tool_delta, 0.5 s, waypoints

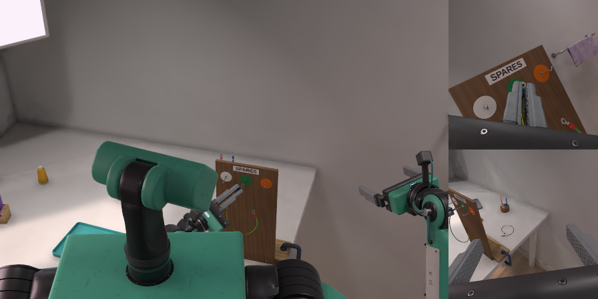R 354 843 1119, -33 32 88, 90 -15 40, 110. L 16 982 1269, 76 -29 58, 62 60 -50, 5. Base. Camera 2008, -1 56 83, 100 2 0

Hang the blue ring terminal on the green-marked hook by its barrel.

R500500500500500500500 L491499505500501500495 B500500500
